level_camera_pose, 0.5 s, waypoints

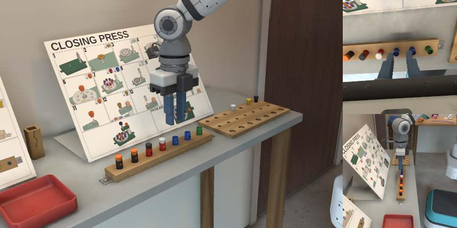R -2 347 825, -1 100 0, 75 1 66, 24. Camera 424, -1 38 93, 100 3 0
R499587456499600500575501566024

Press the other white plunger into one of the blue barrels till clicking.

R530587494500600500579500562024
